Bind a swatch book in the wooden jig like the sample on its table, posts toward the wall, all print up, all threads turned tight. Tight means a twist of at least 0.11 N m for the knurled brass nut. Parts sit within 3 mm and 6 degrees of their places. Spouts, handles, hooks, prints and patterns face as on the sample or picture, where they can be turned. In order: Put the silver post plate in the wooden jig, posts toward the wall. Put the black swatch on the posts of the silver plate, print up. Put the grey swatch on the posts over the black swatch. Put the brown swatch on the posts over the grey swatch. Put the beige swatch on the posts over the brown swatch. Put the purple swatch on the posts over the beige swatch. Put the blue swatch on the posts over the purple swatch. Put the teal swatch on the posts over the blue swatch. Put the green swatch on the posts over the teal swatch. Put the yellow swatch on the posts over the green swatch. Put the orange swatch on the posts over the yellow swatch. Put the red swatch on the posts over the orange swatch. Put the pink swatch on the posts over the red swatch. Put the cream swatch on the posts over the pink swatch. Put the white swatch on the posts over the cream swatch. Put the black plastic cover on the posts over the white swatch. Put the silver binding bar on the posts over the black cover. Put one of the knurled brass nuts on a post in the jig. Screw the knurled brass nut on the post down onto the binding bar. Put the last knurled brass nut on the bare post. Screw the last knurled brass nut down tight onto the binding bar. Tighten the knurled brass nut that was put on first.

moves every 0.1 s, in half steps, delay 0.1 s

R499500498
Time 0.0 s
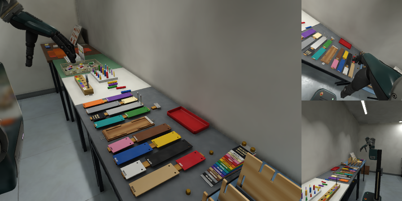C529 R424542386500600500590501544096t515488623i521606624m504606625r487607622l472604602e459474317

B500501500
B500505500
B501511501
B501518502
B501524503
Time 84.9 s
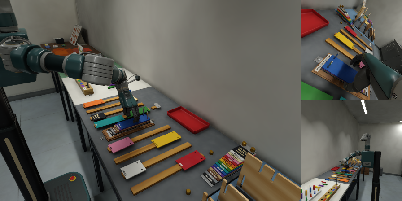C529 R474634451500600499552499415062t515508625i523586625m507586625r490540566l478539559e454553399

R404490525500504500500e507502529
R401502525498506501500e512492547
R406510524e511500550
R418520521e509508549
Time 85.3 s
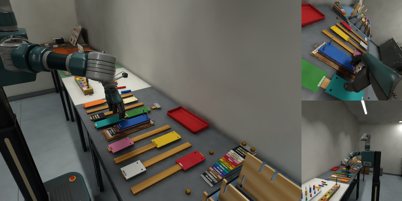C529 R455632456501600498550498413062t515508625i523586625m507586625r490540566l478539559e456552405

R431530515501502502500e506508546
R458530509e504502536
R481524503
R496512501
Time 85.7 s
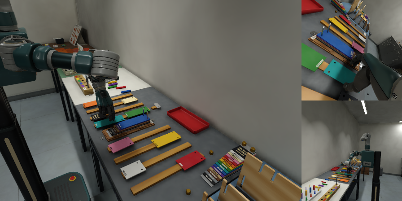C529 R444637458500600498549498413062t515508625i523586625m507586625r490540566l478539559e457554415

R497504499
hold
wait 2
R498514501
R497528499
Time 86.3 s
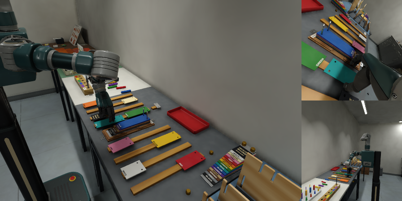C529 R444639459500600498549499413062t515508625i523586625m507586625r490540566l478539559e457554415

R496534501
R496526501
R496514501
hold
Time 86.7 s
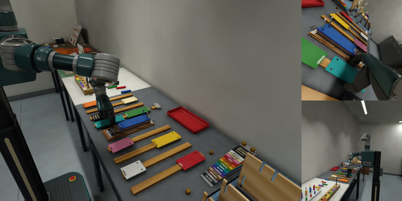C529 R444645459500600498549499413062t515508625i523586625m507586625r490540566l478539559e457558417

hold
R498500501t500502500i500497500m500497500
Rt500505500i500494500m500495500
Rm500495500
Rt500504500i500496500m500496500
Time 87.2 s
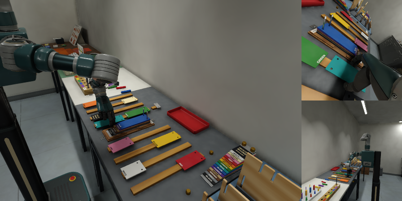C529 R444645459500600498549499413058t515510625i523583625m507583625r490540566l478539559e457558417

Rt500502500i500499500m500499500
Rr500500499l501500499
hold
Rr500500498
hold
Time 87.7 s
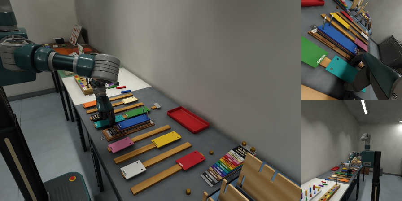C529 R444645459500600498549499413056t515510625i524581625m507582626r490540565l479539559e457558417

hold
R497482499
R497462499
R500434500
R506416498500498500500
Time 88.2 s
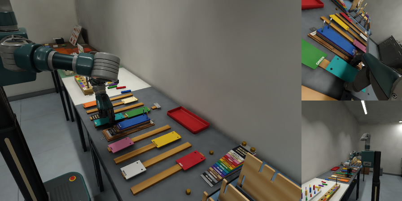C529 R444640458500600498549499413056t515510625i524581625m507582626r490540564l479539558e457556416

R526412492500496500500
R548422482
R573448473499496498500
R592474468
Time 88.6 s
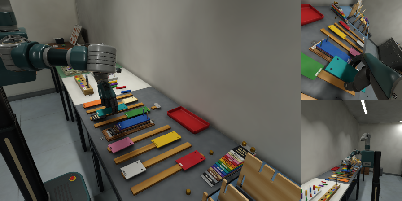C529 R451624456500600499550499414056t515510625i524581625m507582626r490540564l479539558e457546408

R596494468
R590500469500498500500
R567506475e492490477
R542510484e496494491
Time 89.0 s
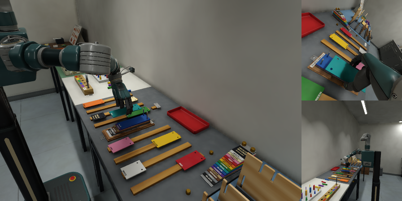C529 R468623450500600498552499414056t515510625i524581625m507582626r490540564l479539558e454543398

R518508495e499504498
R504504499e499508498
R497500499
hold
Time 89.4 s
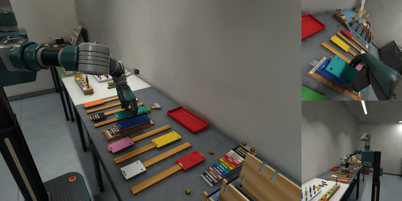C529 R474625448500600498552499415056t515510625i524581625m507582626r490540564l479539558e453543396

hold
hold
R497500502
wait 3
R510500508
R522504515
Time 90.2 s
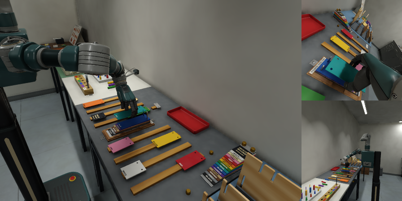C529 R474625448500600498552499415056t515510625i524581625m507582626r490540564l479539558e453543396

R524506518
R517506515499502498500
R507504507
R501506502
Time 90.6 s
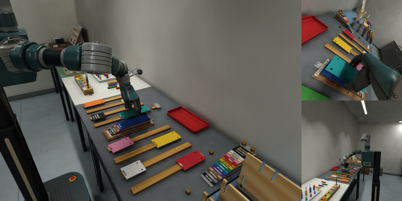C529 R478626451500600498552498414056t515510625i524581625m507582626r490540564l479539558e455544400

R497508499
R498508501
R498508501
R498506501
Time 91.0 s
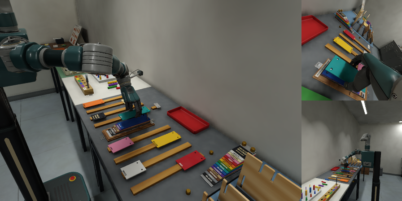C529 R479627451500600498551498414056t515510625i524581625m507582626r490540564l479539558e455544401

R496506501
R496506501
R496514501t501502500l500500499
R498522501
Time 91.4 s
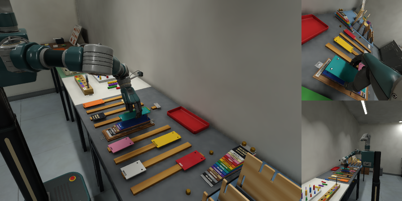C529 R479629451501600498551498414056t515510625i524581625m507582626r490540564l479539558e455545401

R498532501
R498534501
R497532499
R497524499t500501500i500499500
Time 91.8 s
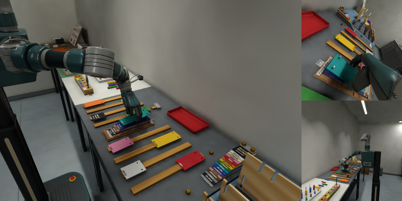C529 R479635451500600498551498414056t515510625i524581625m507582626r490540563l479539557e455548403

R496514501i500499500m500500499
Rt500499500i500501500m500501500
Rt500499500i500502500m500502500
Rt500498500i500503500m500502500
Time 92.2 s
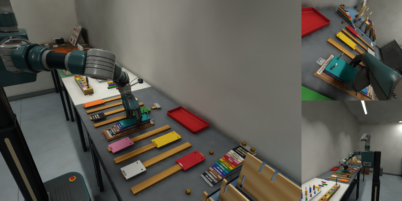C529 R479639451500600498551498414057t515510625i524582625m507582625r490540563l479539557e456550404

Rt500498500m500502500
Rt500499500i500502500m500502500r500500501l500500501
Rr500500502l500500502
hold
hold
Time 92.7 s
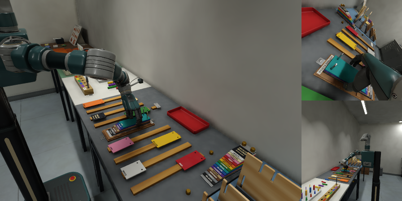C529 R479639451501600498551498414062t515508625i524585625m507585625r490540565l479539559e456550404

R498482501r500500501
R498462504
R498444523
R498438547
R500454579e512480566
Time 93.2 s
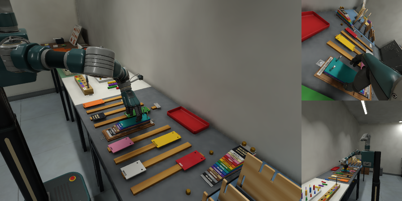C529 R479634452501600498551498414062t515508625i524585625m507585625r490540566l479539559e456547403

R502480597
R502506604
R502524597
R500542577
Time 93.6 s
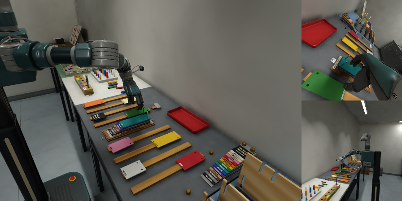C529 R480627470501600498551498414062t515508625i524585625m507585625r490540566l479539559e458545419

R499552553
R498548526
R497534509
R497516499
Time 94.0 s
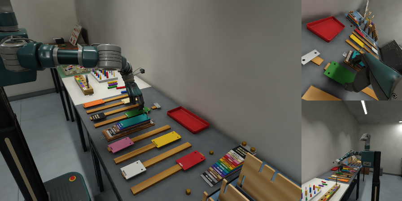C529 R480637483500600498551498414062t515508625i524585625m507585625r490540566l479539559e458552432

R497504499500498500500
R498498501
hold
hold
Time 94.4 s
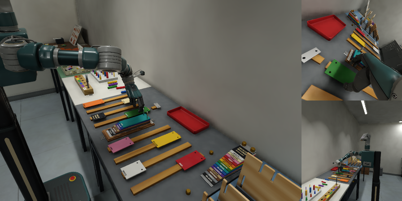C529 R480639482500600498552498415062t515508625i524585625m507585625r490540566l479539559e457553433

R497514502
R497528502
R494534502
R496526501
R496514501
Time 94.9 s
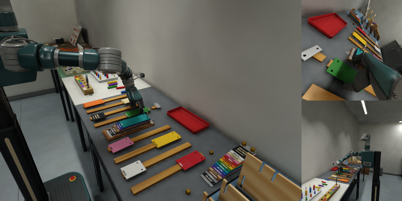C529 R480643483500600498552498415062t515508625i524585625m507585625r490540566l479539559e457556434

hold
hold
Rt500502500i500497500m500497500
Rt500504500i500495500m500495500
